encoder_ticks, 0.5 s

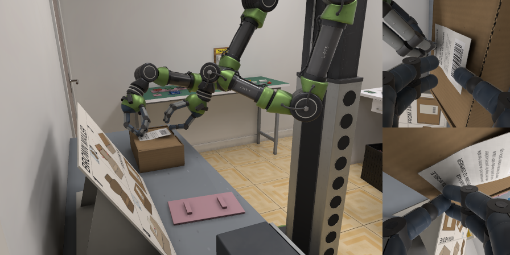R joints -7 26 80 17 -64 -139, 681 -23 1026, 1 67 -74, -93 27 23, 0, tips 0 -4 144, 12 5 145, -12 5 146. L joints -37 5 109 -13 -96 33, 564 -24 1043, 88 -2 -47, -47 1 -88, 16, tips 0 17 146, 12 -17 147, -12 -16 146. Torso joints 733. Base. Camera 842 988 1376, -32 -89 -32, -94 35 -4
1965,2338,2958,2236,1317,470,0,0,-4,144,12,5,145,-12,5,146,1626,2108,3286,1903,960,2420,16,0,17,146,12,-17,147,-12,-16,146,733,0,0,2048

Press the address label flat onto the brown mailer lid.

1963,2336,2947,2235,1327,466,0,0,-3,144,12,2,145,-12,4,146,1622,2103,3293,1902,957,2423,16,0,17,146,12,-16,147,-12,-15,146,732,0,0,2048
